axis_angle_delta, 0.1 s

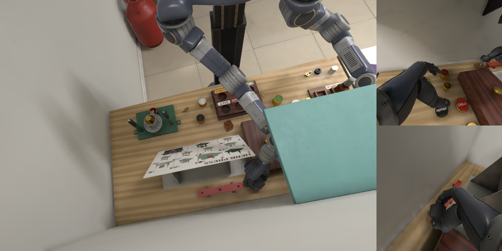R 637 49 87, 41 17 -90, 38 -92 0, 42, tips 15 18 124, 24 74 125, 6 76 125, -10 42 56, -22 42 51. L 469 337 126, 14 -63 -77, -98 -21 0, 79, tips 15 -1 125, 24 -95 126, 6 -97 125, -10 -40 66, -21 -39 59. Base. Camera 664 -110 999, -32 -13 -94, 5 99 -16

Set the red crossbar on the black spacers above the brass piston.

right position: -1.3 1.1 2.2; rotation: 0.34 -0.94 0.01 3.9; gripper: 2.7; thumb: 0.1 2.1 -0.5; index: -0.1 -1.0 -0.2; middle: 0.0 -1.0 -0.3; ring: 0.0 -0.1 0.1; little: 0.0 0.0 0.0
left position: 0.0 0.0 0.0; gripper: 6.1; thumb: 0.0 -1.0 0.0; index: 0.0 1.0 -0.1; middle: 0.0 1.2 0.0; ring: 0.0 0.0 0.0; little: 0.1 0.0 -0.1
base: 0.0 0.0 0.0
